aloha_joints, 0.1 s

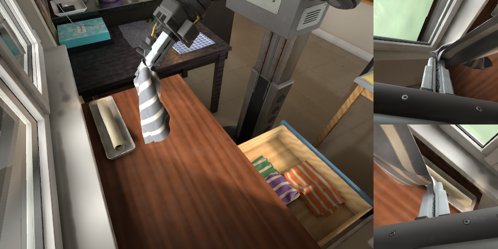R joints 28 24 -37 113 -33 -70 28, 592 -132 1085, 76 18 -62, 56 -66 49, 2. L joints 129 18 -125 116 -62 -26 107, 631 181 1335, 77 7 -63, -61 -20 -77, 3. Torso joints 940. Camera 783 602 1606, -32 -57 -76, -86 51 -1
[2.258, 0.320, -2.190, 2.020, -1.087, -0.449, 1.869, 0.03, 0.481, 0.412, -0.653, 1.979, -0.580, -1.228, 0.493, 0.02, 0.940]

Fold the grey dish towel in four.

[2.233, 0.391, -2.195, 2.027, -1.028, -0.463, 1.755, 0.00, 0.483, 0.259, -0.362, 1.961, -1.152, -1.283, 0.637, 0.04, 0.941]
